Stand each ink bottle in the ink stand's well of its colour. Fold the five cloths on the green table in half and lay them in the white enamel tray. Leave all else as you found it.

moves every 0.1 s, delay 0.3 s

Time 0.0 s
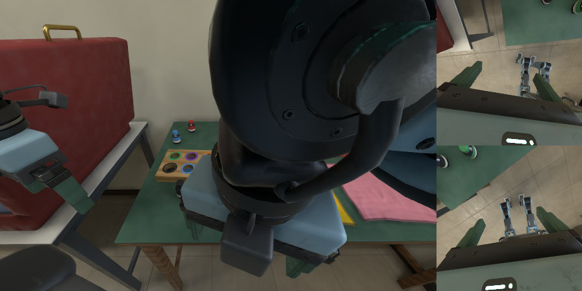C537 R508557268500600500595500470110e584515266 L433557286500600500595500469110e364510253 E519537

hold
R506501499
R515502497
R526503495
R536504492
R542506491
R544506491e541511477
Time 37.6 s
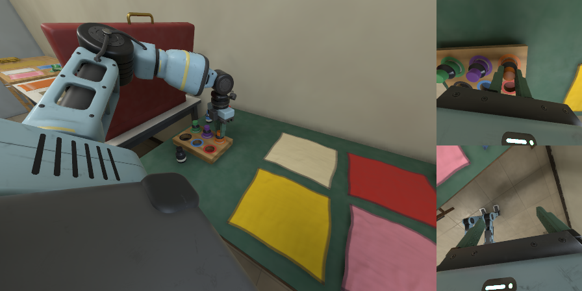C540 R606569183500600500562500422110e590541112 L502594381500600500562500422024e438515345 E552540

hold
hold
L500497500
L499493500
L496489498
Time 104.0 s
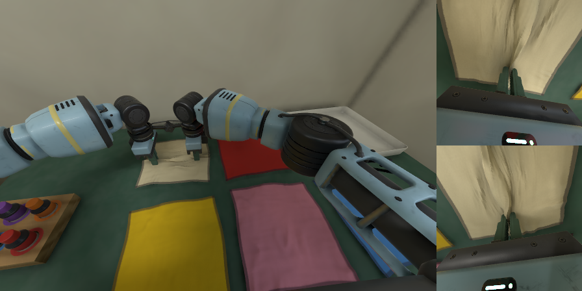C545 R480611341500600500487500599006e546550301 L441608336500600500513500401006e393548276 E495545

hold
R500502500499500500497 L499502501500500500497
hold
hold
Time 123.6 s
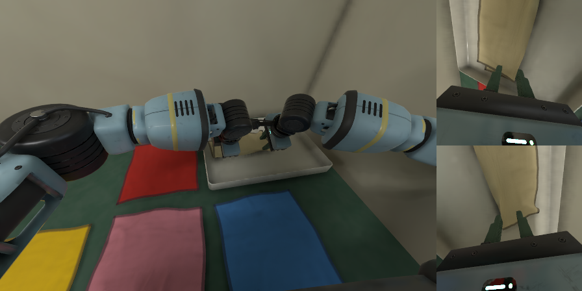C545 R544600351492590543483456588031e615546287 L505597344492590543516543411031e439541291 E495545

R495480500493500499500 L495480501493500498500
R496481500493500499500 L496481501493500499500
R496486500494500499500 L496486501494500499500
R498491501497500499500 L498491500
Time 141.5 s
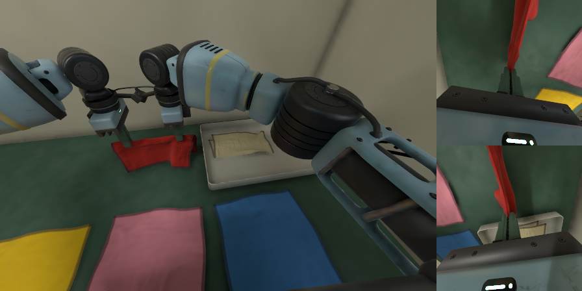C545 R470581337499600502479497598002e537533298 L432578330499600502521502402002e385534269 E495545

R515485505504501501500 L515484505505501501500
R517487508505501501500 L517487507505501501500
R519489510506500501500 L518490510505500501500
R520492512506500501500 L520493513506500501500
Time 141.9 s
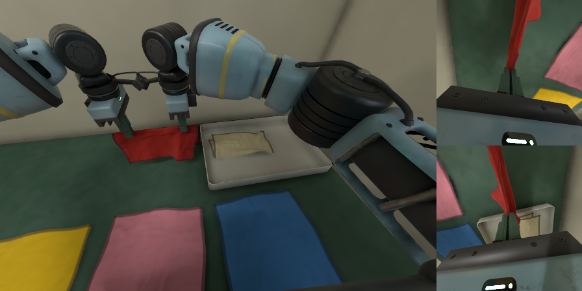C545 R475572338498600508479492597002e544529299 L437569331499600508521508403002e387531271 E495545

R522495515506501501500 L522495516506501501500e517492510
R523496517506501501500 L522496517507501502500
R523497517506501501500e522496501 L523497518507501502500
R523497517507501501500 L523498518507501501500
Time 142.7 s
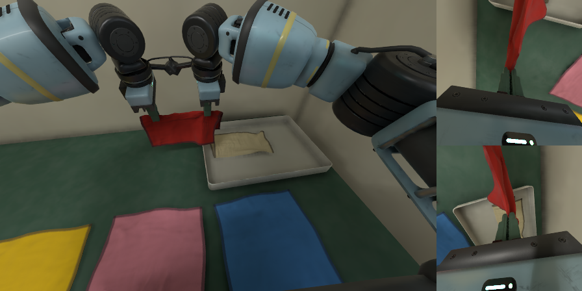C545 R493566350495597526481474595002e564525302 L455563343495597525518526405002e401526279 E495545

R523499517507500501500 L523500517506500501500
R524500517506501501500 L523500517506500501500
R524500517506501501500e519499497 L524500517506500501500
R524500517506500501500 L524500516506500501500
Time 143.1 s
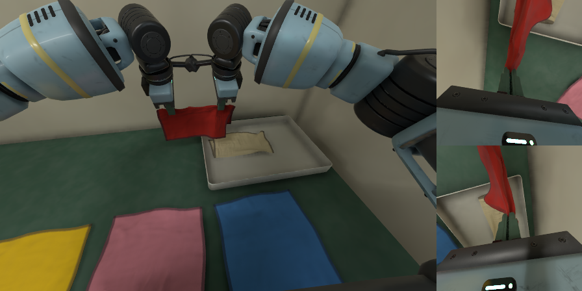C545 R503565358493593535482465592002e574526301 L465562351494594534517535408002e410525283 E495545

R524500516506500501500 L523500516507500501500e523498505
R524501516506500501500 L523501517507500501500e524497504
R523501517506500501500 L523501517506500501500
R524500517506500501500 L524500516506500501500
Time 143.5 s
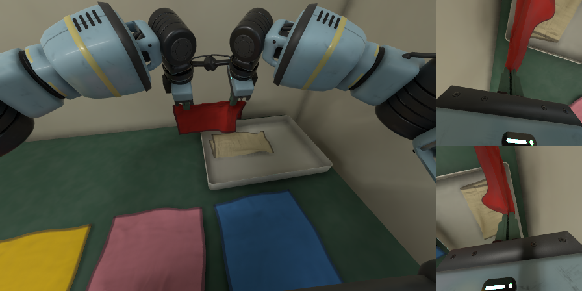C545 R512565364492590542483457589002e583527300 L474562357492591541517542411002e421525287 E495545

R524500517506500501500 L524500516506500501500
R524500516506500501500 L523500516506500501500
R522500515506501501500 L521501515506500501500
R520500514505501501500 L519501513505500501500
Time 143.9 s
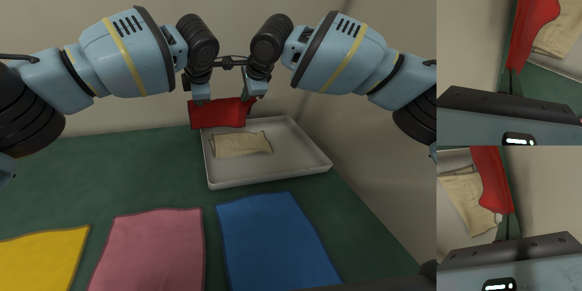C545 R524565373490586551484448584002e591529298 L486562365491586550516551416002e433525289 E495545

R516500512504500500500 L516500511504500501500
R513500509503500500500 L512500509504500501500
R509500506502500500500 L508500506
R505500504502500500500 L505500504
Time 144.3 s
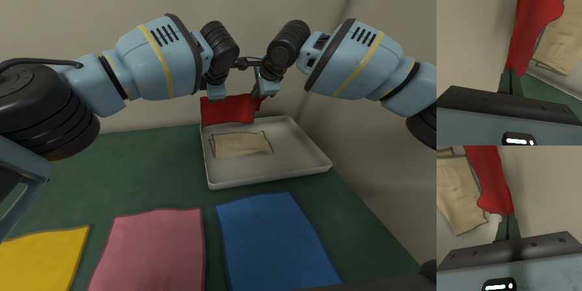C545 R533565379489581558485441580002e597532297 L495562372489581557515558420002e445527289 E495545

L502500502501500500500
R501500500
Re501496499
hold
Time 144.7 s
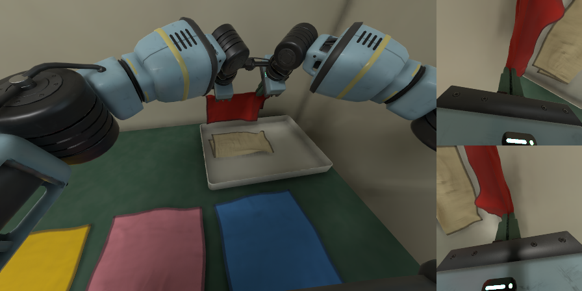C545 R537565382489579560485439578002e599533296 L499562375489579560515561422002e451528289 E495545

hold
hold
hold
hold
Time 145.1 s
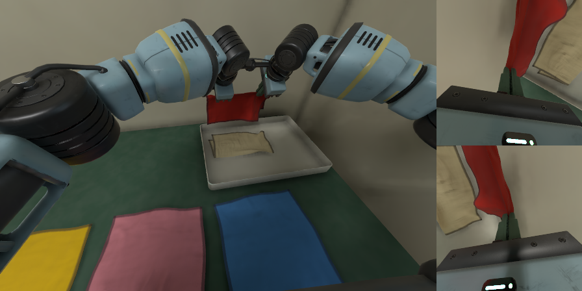C545 R538565383489579561485438577002e599532296 L500563376489579561515562423002e451528289 E495545

hold
hold
hold
hold
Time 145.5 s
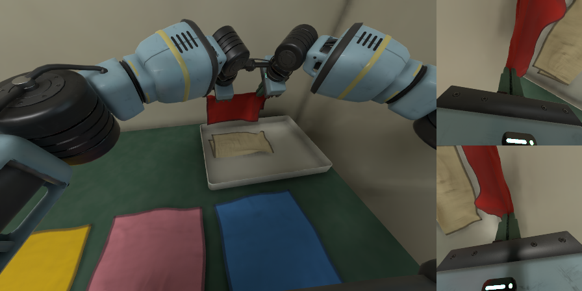C545 R538565383489579561485438577002e599532296 L500563376489579560515561423002e451528289 E495545

hold
R500503500 L500502500
R500506500 L500506500
R500511501 L500512500
R500515501 L500516500
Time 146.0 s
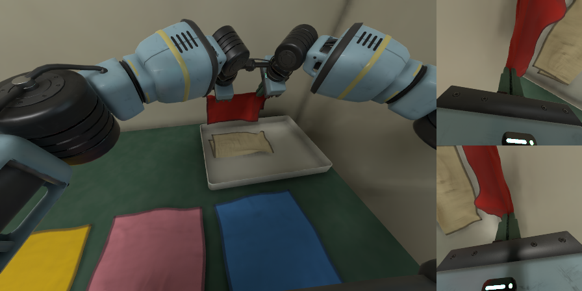C545 R538565383489579561485438577002e599532296 L499563376489579560515562423002e451528289 E495545

R500518500 L500518500
R501518499 L500517499
R501515497 L501515496
R501513494 L501512494
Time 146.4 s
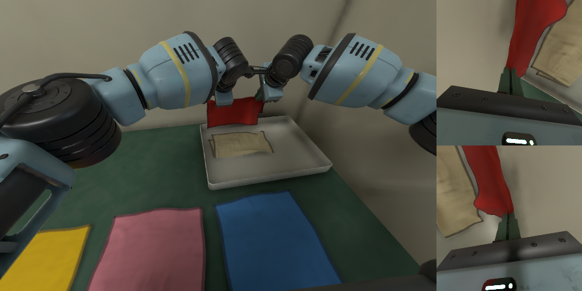C545 R538571383489579561485438577002e599534296 L499568376489579560515562423002e450530289 E495545

R502511492 L501510492e495499501
R502509491499500500500 L501510491499500500500e494498500
R502509490498500500500 L502508490498500500500e495501500
R502509490498500500500 L502508489497500500500
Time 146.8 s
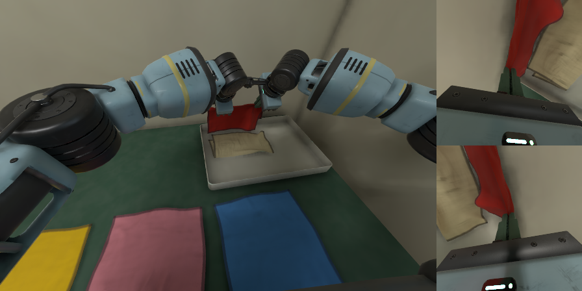C545 R538578381489579561485438577002e601538295 L500575374489579560515562423002e448534290 E495545

R502508490498500500500 L502507489
R502507489497500499500 L501507490498500499500
R502508490497500499500 L501509490497500499500
R502509491e504499498 L501510490
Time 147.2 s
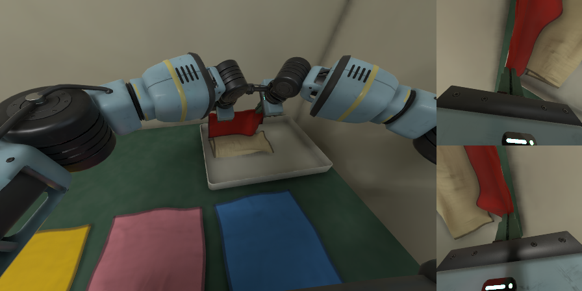C545 R539581376489580559485440579002e604539294 L501578369489581558515559421002e446533290 E495545

R502510491498500500500 L502510491498500500500
R501510492 L502510492
R502511493498500499500 L501510492499500500500
R502509493 L501509493499500500500
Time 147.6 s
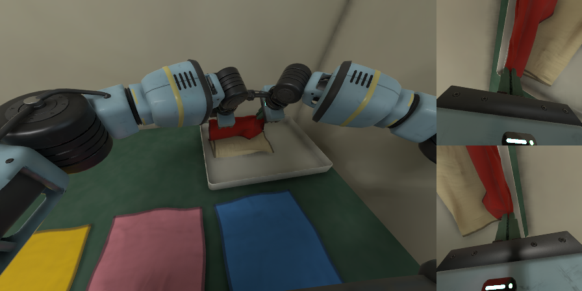C545 R540585372490582556485443581002e606540293 L501582365490582556515557419002e444535290 E495545

R501506494 L501507495499500500500
R501505497499501500500 L501504496499500500500
R500503499 L500502498
R499501499500500500500
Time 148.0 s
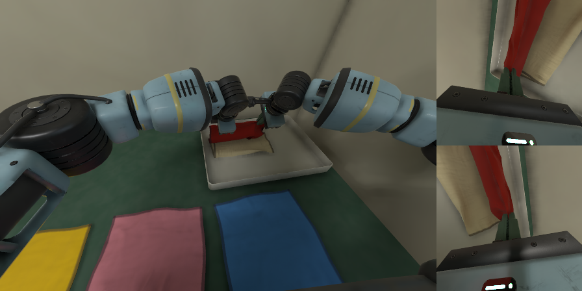C545 R540589369490584554484445582002e608541292 L502586362490583554515555418002e443537291 E495545

hold
hold
R500498501 L500498501
R500495502 L500495502
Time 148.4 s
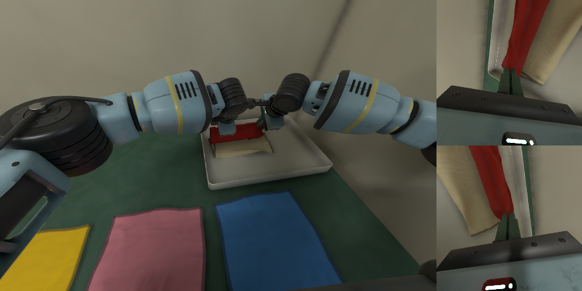C545 R540590368490584554485446582002e608542292 L502587361490584554515554418002e443537291 E495545

R500491504501500500500 L499491504501500500500
R499488505502500500500 L499488505502500500500
R499484506503500501500 L499485506502500501500
R499482507503500501500 L498483507503500501500
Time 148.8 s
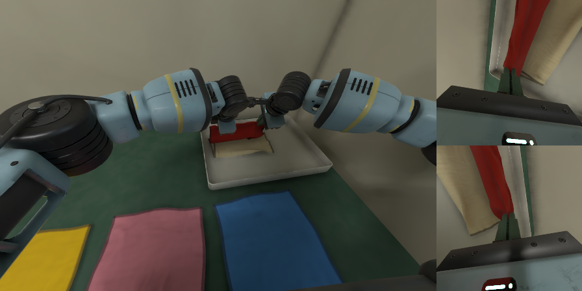C545 R540588369490584554484445582002e608541292 L502586362490584554515555418002e443537291 E495545

R499482508503500500500 L498482508503500500500
R499483509502500500500 L498482509503500500500
R499483510502500500500 L498484510
R498484511503500500500 L498485511502500501500
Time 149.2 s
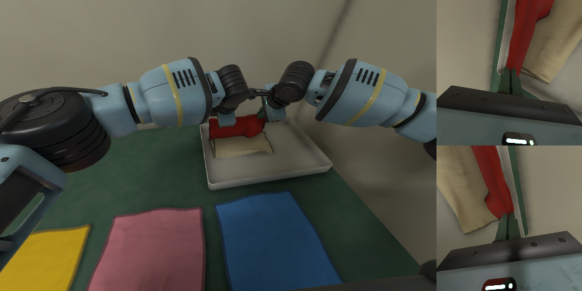C545 R540581371489582557485442580002e607539292 L502579364489582557515558420002e443534290 E495545

R498485512503500501500 L498485512503500501500e507490499
R498486513503501501500 L498485513503500501500
R498488513503500500500 L498488513503500501500
R498491514504500500500 L497492514504499500500
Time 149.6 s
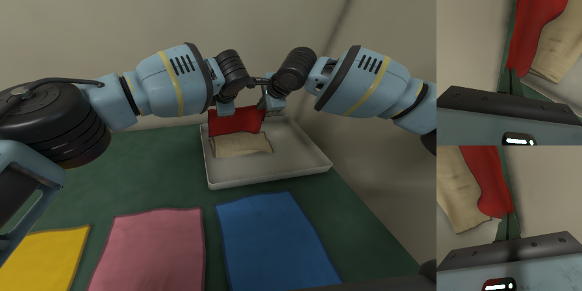C545 R539574376489580560485439578002e605537293 L501572369489580559514560422002e445532290 E495545

R498494514504500501500 L497495514504500500500
R498498512503500501500e494498503 L498498512503500501500
R499500509503500500500 L498499509503500501500
R500499506 L499500506
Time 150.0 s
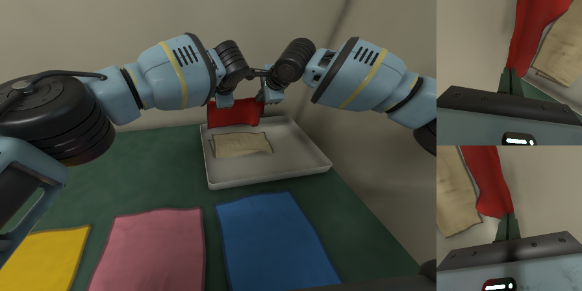C545 R538570382488576563486436575002e602536295 L500567375488577563514564425002e448529290 E495545

hold
R500500501
hold
hold
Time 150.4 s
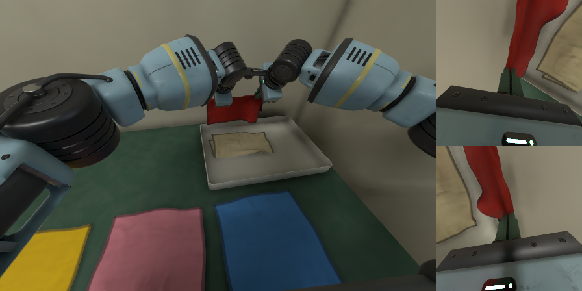C545 R537570386488574566486433573002e600536296 L499567379488574566514567427002e450530290 E495545

hold
hold
hold
hold
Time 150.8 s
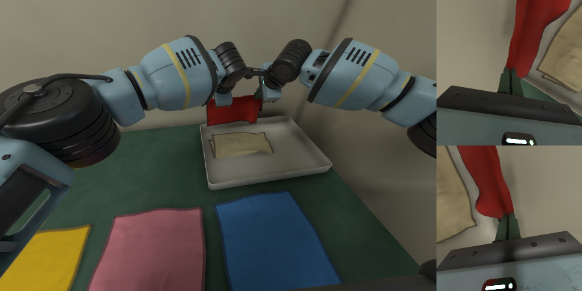C545 R537570386488574566486433573002e600536296 L499567378488574566514567427002e450530289 E495545

hold
hold
hold
hold
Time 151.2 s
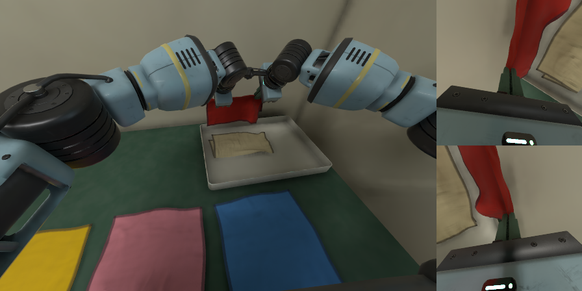C545 R537570386488574566486433573002e600536296 L499567378488574566514567427002e450530289 E495545

hold
hold
hold
hold
